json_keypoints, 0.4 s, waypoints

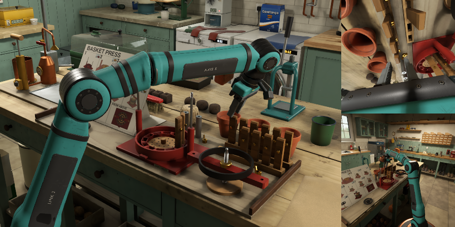R 799 -21 154, -14 35 -93, -93 -37 0, 34. Camera 15 -969 660, 45 80 -39, 87 -49 0
{"arm": {"points": [815.9, -63.1, 265.1, 824.0, -11.2, 153.9, 774.1, -30.8, 154.1]}}

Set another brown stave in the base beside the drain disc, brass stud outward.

{"arm": {"points": [814.7, -61.2, 238.2, 808.1, -15.8, 126.9, 789.4, -23.0, 126.9]}}
